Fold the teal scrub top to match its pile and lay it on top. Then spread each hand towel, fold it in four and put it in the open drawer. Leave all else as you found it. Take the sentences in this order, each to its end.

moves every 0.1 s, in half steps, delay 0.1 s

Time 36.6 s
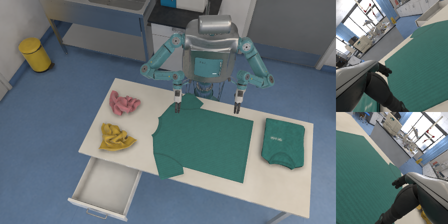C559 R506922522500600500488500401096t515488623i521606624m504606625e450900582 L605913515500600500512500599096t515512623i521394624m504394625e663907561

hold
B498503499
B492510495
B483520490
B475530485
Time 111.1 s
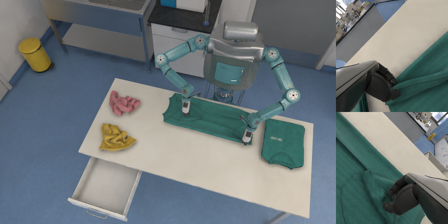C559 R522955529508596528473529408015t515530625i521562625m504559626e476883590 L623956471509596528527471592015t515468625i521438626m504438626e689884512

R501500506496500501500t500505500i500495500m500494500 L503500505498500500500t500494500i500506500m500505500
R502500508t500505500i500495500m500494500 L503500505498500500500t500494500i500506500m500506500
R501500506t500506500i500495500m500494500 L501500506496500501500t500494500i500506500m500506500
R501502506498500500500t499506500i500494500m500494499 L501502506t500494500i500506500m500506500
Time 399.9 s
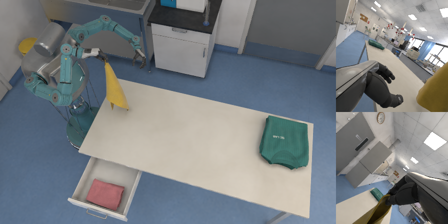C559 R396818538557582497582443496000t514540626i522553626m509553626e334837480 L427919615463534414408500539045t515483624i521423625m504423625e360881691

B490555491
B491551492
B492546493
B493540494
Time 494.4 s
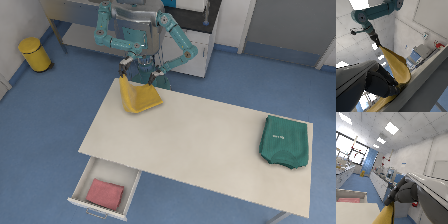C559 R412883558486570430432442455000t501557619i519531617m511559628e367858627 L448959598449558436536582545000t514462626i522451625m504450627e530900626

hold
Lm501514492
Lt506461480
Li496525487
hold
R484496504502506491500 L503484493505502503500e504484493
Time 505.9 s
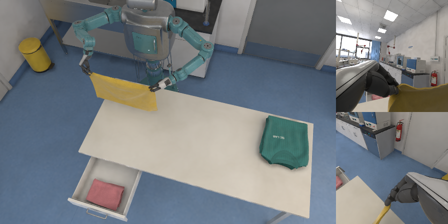C559 R352877558537579450409542498000t501559618i519531617m511559628e327853644 L460878526414551501526542587000t513461625i522451625m503450626e555867600

R489518461 L491520463
R487518462 L491520463
R487518462 L491520463
R490516463 L494520466500498502500
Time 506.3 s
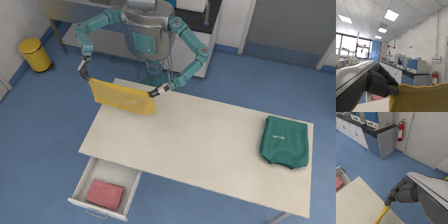C559 R349882549538579451409542497000t501559618i519531617m511559628e332854638 L458883517414550502526542587000t513461625i522451625m503450626e547874595

R490514467 L495516470
R492512473 L496514472
R493510477e512496489 L495512479
R494508483 L496510482500500500500
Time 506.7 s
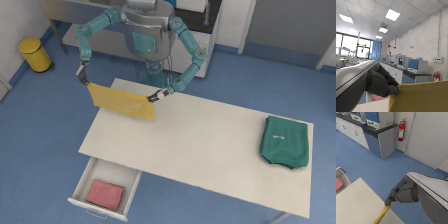C559 R348884543538579451409542497000t501559618i519531617m511559628e335855635 L457886511413550501525542587000t513461625i522451625m503450626e542876592

R496504491
hold
hold
hold
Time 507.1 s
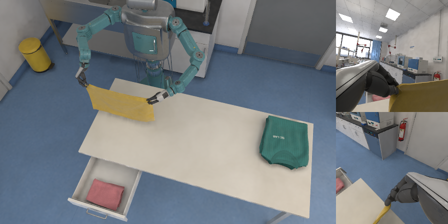C559 R347886540538578451409542497000t501559618i519531617m511559628e336855634 L456887509413550501526542587000t513461625i522451625m503450626e540877591

hold
hold
hold
hold
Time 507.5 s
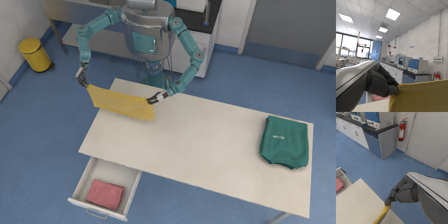C559 R347886540538578451409542497000t501559618i519531617m511559628e336855634 L456887509413550501526542587000t513461625i522451625m503450626e540877591

hold
hold
hold
hold
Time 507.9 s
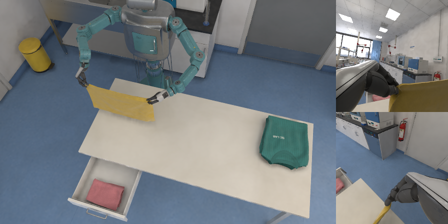C559 R347886540538578451409542497000t501559618i519531617m511559628e336855634 L456887509413550501526542587000t513461625i522451625m503450626e540877591

hold
hold
hold
hold
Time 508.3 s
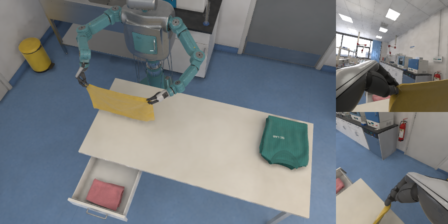C559 R347886540538578451409542497000t501559618i519531617m511559628e336855634 L456887509413550501525542587000t513461625i522451625m503450626e540877591

hold
hold
hold
hold
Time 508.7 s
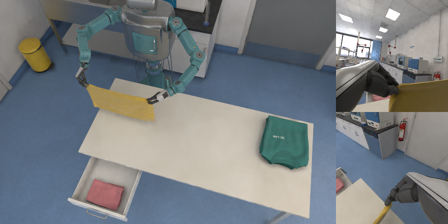C559 R347886540538578451409542497000t501559618i519531617m511559628e336855634 L456887509413550501525542587000t513461625i522451625m503450626e540877591

hold
hold
hold
hold
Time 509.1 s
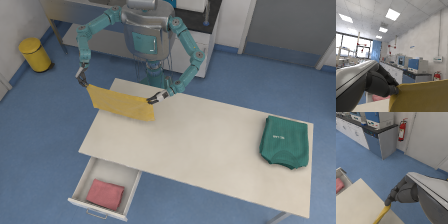C559 R347886540538578451409542497000t501559618i519531617m511559628e336855634 L456887509413550501525542587000t513461625i522451625m503450626e540877591

hold
hold
hold
hold
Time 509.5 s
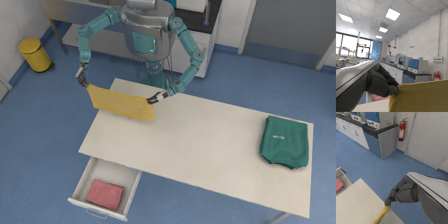C559 R347886540538578451409542497000t501559618i519531617m511559628e336855634 L456887509413550501525542587000t513461625i522451625m503450626e540877591

hold
hold
hold
hold
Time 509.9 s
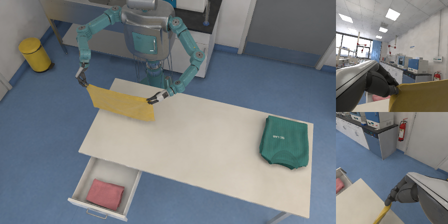C559 R347886540538578451409542497000t501559618i519531617m511559628e336855634 L456887509413550501525542587000t513461625i522451625m503450626e540877591

hold
hold
hold
hold
